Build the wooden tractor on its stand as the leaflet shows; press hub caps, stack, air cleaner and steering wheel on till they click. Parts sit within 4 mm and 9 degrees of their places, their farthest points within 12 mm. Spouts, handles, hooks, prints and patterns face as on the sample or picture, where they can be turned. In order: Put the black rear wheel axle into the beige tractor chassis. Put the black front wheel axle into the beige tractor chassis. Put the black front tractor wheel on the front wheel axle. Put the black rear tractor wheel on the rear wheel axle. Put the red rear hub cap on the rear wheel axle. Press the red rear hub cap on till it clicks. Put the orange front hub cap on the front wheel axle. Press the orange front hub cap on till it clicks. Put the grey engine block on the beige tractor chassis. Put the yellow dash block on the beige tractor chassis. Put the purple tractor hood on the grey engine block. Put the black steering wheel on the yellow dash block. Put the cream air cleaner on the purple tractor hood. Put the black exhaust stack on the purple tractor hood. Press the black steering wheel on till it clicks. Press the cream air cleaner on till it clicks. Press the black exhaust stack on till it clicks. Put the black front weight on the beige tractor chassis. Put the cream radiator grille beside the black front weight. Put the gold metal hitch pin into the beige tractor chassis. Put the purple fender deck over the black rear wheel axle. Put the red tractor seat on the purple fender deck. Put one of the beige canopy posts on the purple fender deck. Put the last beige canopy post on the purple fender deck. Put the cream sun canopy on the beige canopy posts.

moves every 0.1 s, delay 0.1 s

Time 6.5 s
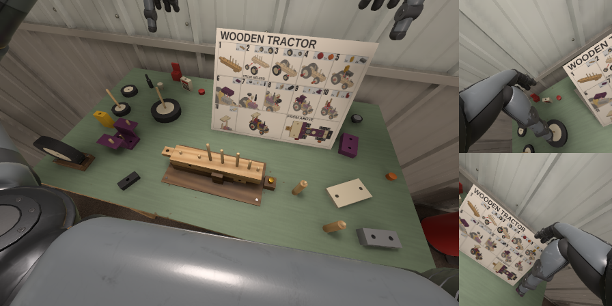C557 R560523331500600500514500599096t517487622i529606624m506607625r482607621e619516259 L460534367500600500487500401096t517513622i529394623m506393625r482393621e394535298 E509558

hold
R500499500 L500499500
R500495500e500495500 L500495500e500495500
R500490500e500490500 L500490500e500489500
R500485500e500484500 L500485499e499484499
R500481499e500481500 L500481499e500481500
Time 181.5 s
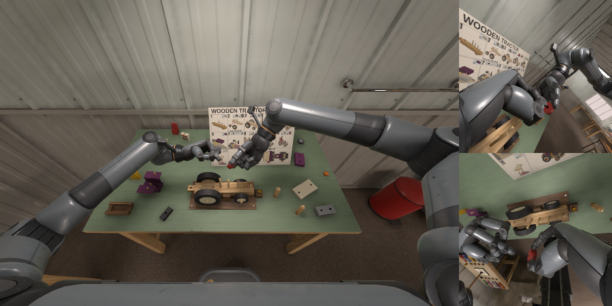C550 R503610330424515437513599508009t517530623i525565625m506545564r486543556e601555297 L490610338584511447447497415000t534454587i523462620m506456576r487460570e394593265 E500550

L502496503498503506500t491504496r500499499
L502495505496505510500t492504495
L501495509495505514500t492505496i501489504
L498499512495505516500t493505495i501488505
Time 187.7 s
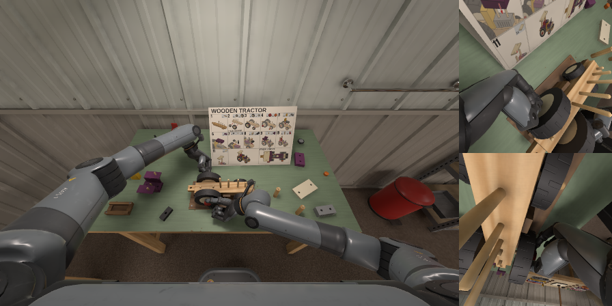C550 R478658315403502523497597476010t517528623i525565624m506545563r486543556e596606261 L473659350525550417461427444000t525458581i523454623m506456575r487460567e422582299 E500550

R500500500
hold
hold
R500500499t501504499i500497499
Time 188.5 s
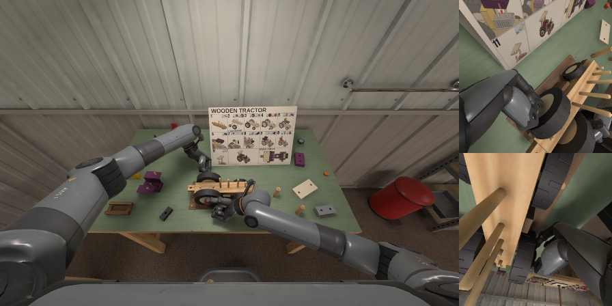C550 R478658315403502523497597476013t517527623i525567625m506545563r486543556e595607259 L473659350525550417461427444000t525458581i523454623m506456575r487460567e422582299 E500550

Rt500497500i500503500
R500500499
Rt500497500m500499505r500498504
R500500497i500501500r500499505e499502495
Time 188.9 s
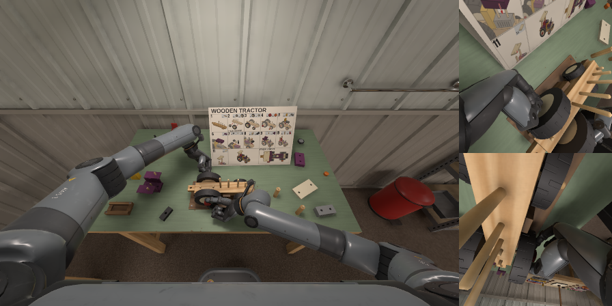C550 R478658315403502523497597476017t517524623i526570625m506545563r486543556e595607259 L473659350525550417461427444000t525458581i523454623m506456575r487460567e422582299 E500550

R501500495t500498500m500499507r500499505e498504491
R501498492501497499500i500501500m500500506r500499505e500502493
R501495491502493498500m500500505r500499505e502500498
R502492492503488498500t500499500m500500504r500499504e503496505
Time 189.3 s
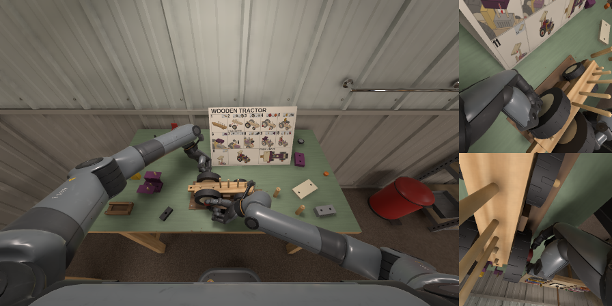C550 R478658312402503521498597477019t517522623i526571625m506544572r487541563e595608256 L473659350525550417461427444000t525458581i523454623m506456575r487460567e422582299 E500550

R503490495504484498500e505491515
R503489496505482497500e506487522
R502489496506482497500r500500501e505487523
R502489495506482498500
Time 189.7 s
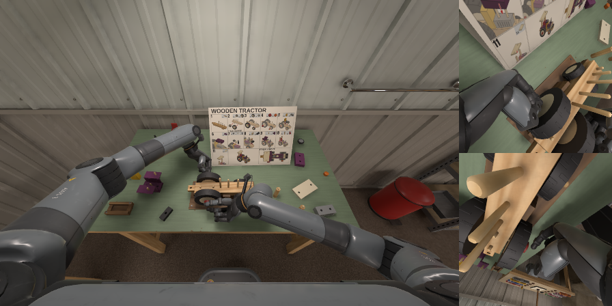C550 R479654309400506498507598484019t517521623i526571625m506543575r487540566e597605261 L473659350525550417461427444000t525458581i523454623m506456575r487460567e422582299 E500550

R502488495506482499500
R502489495506482500500
R502489495506482500500
R501489495506482501500
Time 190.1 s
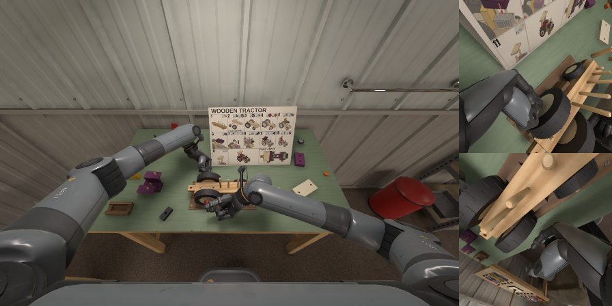C550 R481649306405509469511599497019t517521623i526571625m506543575r487540567e598599271 L473659350525550417461427444000t525458581i523454623m506456575r487460567e422582299 E500550

R501489495506482501500
R501489495505482502500
R501489495505482503500
R501489494505482503500
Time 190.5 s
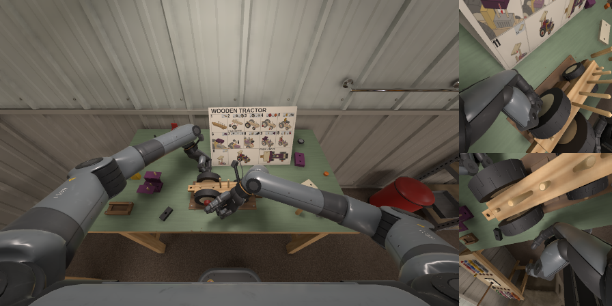C550 R481645303414510449508600506019t517521623i526571625m506543575r487540567e597597276 L473659350525550417461427444000t525458581i523454623m506456575r487460567e422582299 E500550

R501489495505482503500
R501489495505482504500
R500490494504482504500
R500491495504482503500
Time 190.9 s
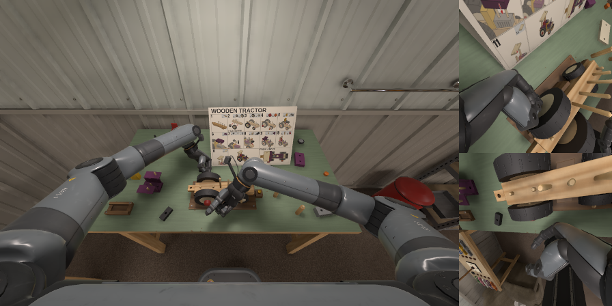C550 R483640300430510429499599515019t517521623i526571625m506543575r487540567e594595281 L473659350525550417461427444000t525458581i523454623m506456575r487460567e422582299 E500550

R500493496504482503500
R499494497504482503500
R499496498504482502500
R499498499504482501500
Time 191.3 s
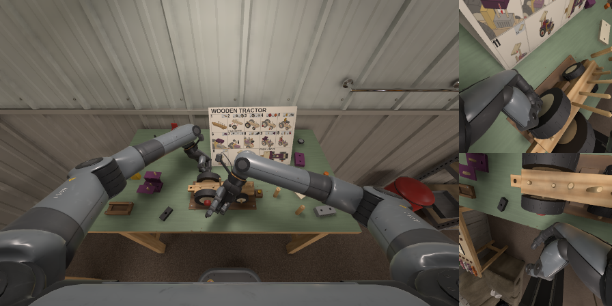C550 R483637298454513412490598520019t517521623i526571625m506543575r487540567e587593288 L473659350525550417461427444000t525458581i523454623m506456575r487460567e422582299 E500550

R499500500504482500500
R498500501505482500500
R498500501505482501500
R498500500505482501500
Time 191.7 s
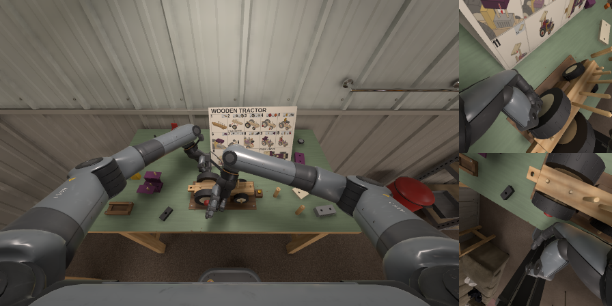C550 R484637298476518405484596522019t517521623i526571625m506543575r487540567e581591293 L473659350525550417461427444000t525458581i523454623m506456575r487460567e422582299 E500550

R498501499505482502500e482488515
R498500500505482502500
R499500500504483502500
R499500499502490501500
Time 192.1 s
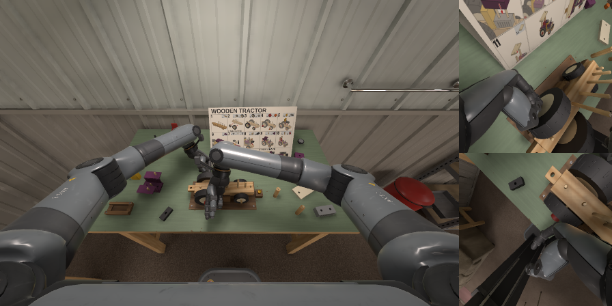C550 R484638297504525403474594523019t517521623i526571625m506543575r487540567e571587300 L473659350525550417461427444000t525458581i523454623m506456575r487460567e422582299 E500550

R500500500501497500500
hold
hold
R499501499502492502500
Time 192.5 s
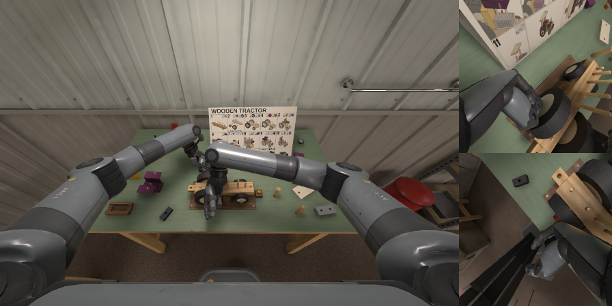C550 R484638298507525404473594523019t517521623i526571625m506543575r487540567e570586300 L473659350525550417461427444000t525458581i523454623m506456575r487460567e422582299 E500550

R498501499503485503500
R498500499504482503500
R498500499504482503500
R499500498503482503500
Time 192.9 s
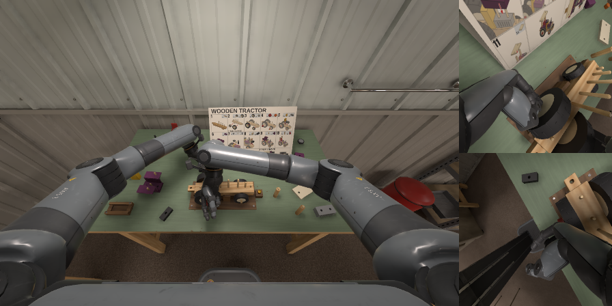C550 R484638297526530408465591521019t517521623i526571625m506543575r487540567e565585302 L473659350525550417461427444000t525458581i523454623m506456575r487460567e422582299 E500550

R500501498503482504500
R499501498503482504500
R499501498502482504500
R499500498502482505500
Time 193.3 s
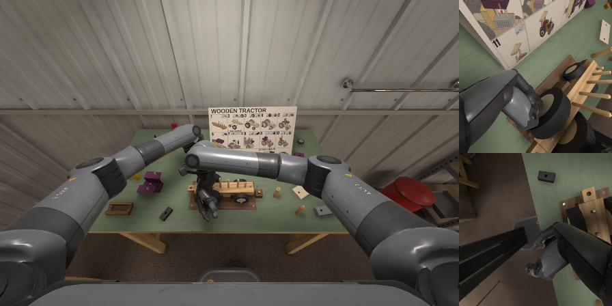C550 R484639297547536419455588513019t517521623i526571625m506543575r487540567e558584303 L473659350525550417461427444000t525458581i523454623m506456575r487460567e422582299 E500550

R499500498502482505500
R499501498501482505500
R500501498501482504500e490494503
R500500498501482504500e490488506
